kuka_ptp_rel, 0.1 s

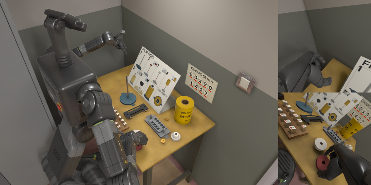R joints -35 63 -24 135 -1 -42 53, 201 -237 17, -2 5 -100, 95 31 0, 34, tips 15 13 124, 15 79 125, 6 45 63, -10 42 57, -22 42 51. L joints 31 47 -21 106 22 -83 91, 548 366 228, 42 -27 -87, -54 -84 0, 36, tips 15 -12 125, 16 -83 125, 6 -44 74, -10 -40 66, -22 -39 60. Torso joints 381. Base. Camera -234 -826 1097, 45 59 -67, 79 -61 0

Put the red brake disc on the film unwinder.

R: PTP_REL {A1 4.22, A2 0.82, A3 -0.81, A4 0.58, A5 4.05, A6 -1.95, A7 -1.78}
R: GRIP(19.6)
R: SET_ring({ring_x 0.4, ring_y 1.7, ring_z -0.8})
